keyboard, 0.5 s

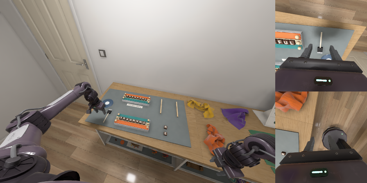R 420 642 125, 0 100 0, 3 0 -100, 47. L -307 647 492, 3 99 11, -97 0 24, 60. Base. Head 17 40. Camera 1589, 0 65 76, 100 0 0

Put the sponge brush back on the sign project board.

esc
